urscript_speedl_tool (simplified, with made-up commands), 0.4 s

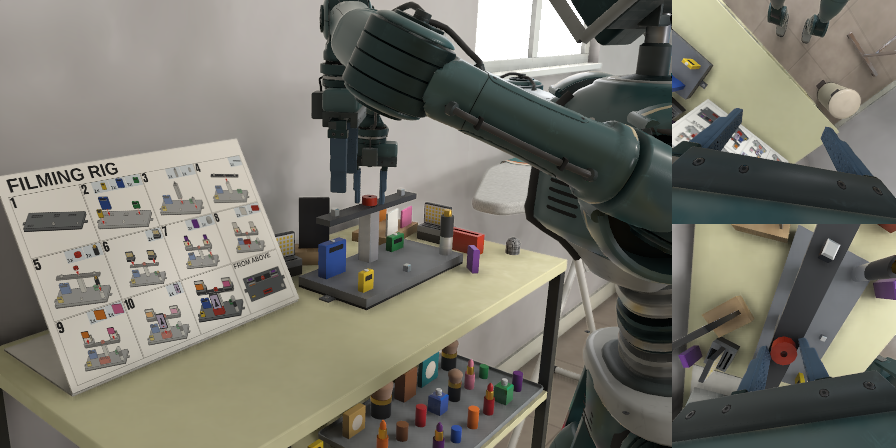R 77 371 1433, 0 100 0, 99 0 -10, 41. L 14 211 946, 0 100 0, -14 0 -99, 110. Base. Camera 534, 0 29 96, 100 -1 0

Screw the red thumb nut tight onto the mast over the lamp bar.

right: speedl(in_tool([0.000, -0.001, 0.001, 0.00, 0.00, -2.01]), a=5)
right: rq_move(160)
left: speedl(in_tool([0.000, 0.000, 0.000, 0.00, 0.00, 0.00]), a=5)
left: rq_move(0)
set_base([0.000, 0.000, 0.000])
